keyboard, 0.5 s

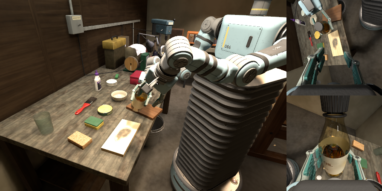R -6 406 667, -31 66 -68, -94 -30 14, 62. L 31 285 494, -26 84 48, 72 50 -48, 58. Camera 614, 2 49 87, 100 -3 0

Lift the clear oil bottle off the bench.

R> a6 f9 s67 i7 q12 l5 x10 L> a1 r9 w9 k5 e20 j12
